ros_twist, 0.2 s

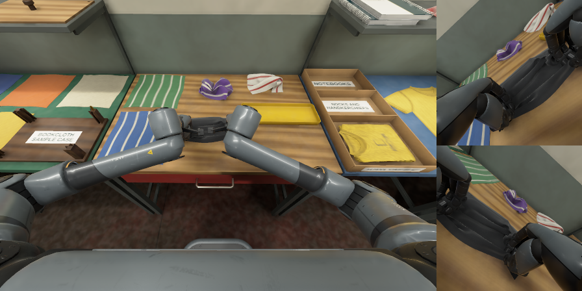R 526 -50 795, 1 1 -100, 100 1 1, 0, tips 18 44 120, 25 58 124, 6 57 123, -13 57 121. L 521 119 794, 1 -1 -100, -100 0 -1, 0, tips 18 -46 119, 24 -56 123, 6 -56 122, -13 -56 121. Base. Head 0 55. Camera 122 0 1305, 57 0 -82, 0 -100 0

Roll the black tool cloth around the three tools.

right_twist: {linear: {x: 0.006, y: 0.000, z: -0.003}, angular: {x: 0.00, y: 0.00, z: 0.00}}
right_gripper: {position: 0.000}
right_thumb: {thumb_x: 0.000, thumb_y: 0.010, thumb_z: -0.007}
right_index: {index_x: 0.000, index_y: -0.005, index_z: -0.003}
right_middle: {middle_x: 0.000, middle_y: -0.012, middle_z: -0.004}
right_ring: {ring_x: 0.000, ring_y: -0.005, ring_z: 0.000}
left_twist: {linear: {x: 0.007, y: 0.000, z: -0.003}, angular: {x: 0.00, y: 0.00, z: 0.00}}
left_gripper: {position: 0.000}
left_thumb: {thumb_x: -0.001, thumb_y: -0.005, thumb_z: -0.003}
left_index: {index_x: 0.000, index_y: 0.005, index_z: -0.003}
left_middle: {middle_x: 0.000, middle_y: 0.008, middle_z: 0.001}
left_ring: {ring_x: 0.000, ring_y: 0.005, ring_z: 0.000}
cmd_vel: {linear: {x: 0.000, y: 0.000}, angular: {z: 0.00}}
head: {pan: 0.00, tilt: 0.00}
